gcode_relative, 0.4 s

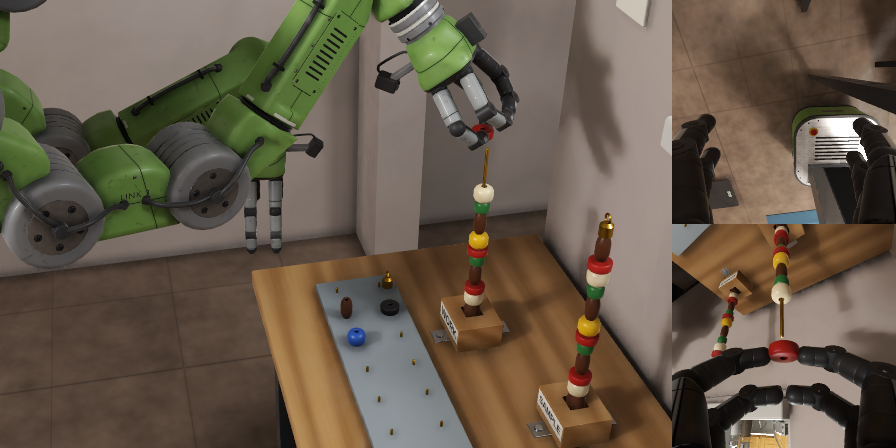R 661 -31 303, 61 -23 -76, 35 94 -1, 20, tips 18 -18 130, 18 19 130, -18 9 126, -18 -9 126. L 383 271 4, 0 0 -100, -5 -100 0, 126, tips 18 74 147, 18 -74 147, -18 -74 147, -18 74 147. Base. Camera 384 -1052 843, 7 84 -54, 100 -8 0

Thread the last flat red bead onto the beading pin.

T1 G91 G1 X4.6 Y-2.0 Z-0.1 A0.0 B0.0 C0.0 S5.0
T1 M100 (thumb) 0.0 -1.6 1.6
T1 M100 (index) 0.0 4.4 2.3
T1 M100 (middle) 0.0 4.3 2.3
T1 M100 (ring) 0.0 -4.3 2.3
